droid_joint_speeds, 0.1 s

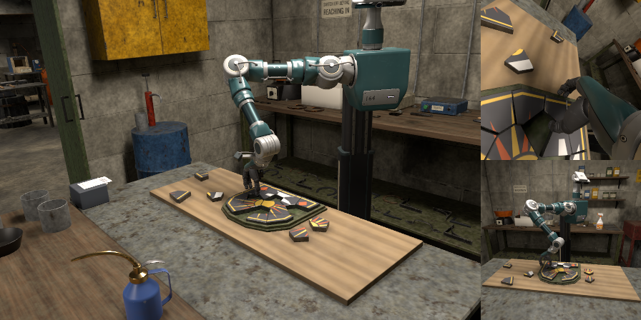R joints 33 98 -81 117 -105 82 5, 160 -476 51, 0 0 -100, -94 -35 1, 63, tips 15 8 125, 24 84 126, 6 86 125, -10 41 63, -21 39 57. Torso joints 775. Base. Camera 1536 -539 636, -95 2 -32, 4 100 -6

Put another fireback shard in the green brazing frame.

[0.06, 0.21, 0.09, -0.02, 0.18, 0.05, -0.20, 0.36, 0.000, 0.000, 0.000, 0.000, 0.000, 0.000, 0.000, 0.000, 0.000, 0.000, -0.001, 0.010, 0.000, 0.000, 0.000, 0.000, 0.000, 0.000, 0.00]
